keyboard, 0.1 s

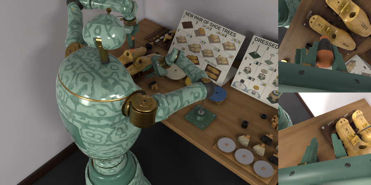R -24 1021 1170, -77 62 14, -27 -51 81, 33. L -93 894 1285, 0 100 0, 37 0 93, 29. Base. Camera 1982, -4 71 71, 100 6 0

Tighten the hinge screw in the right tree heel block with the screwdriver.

L> q12 x10
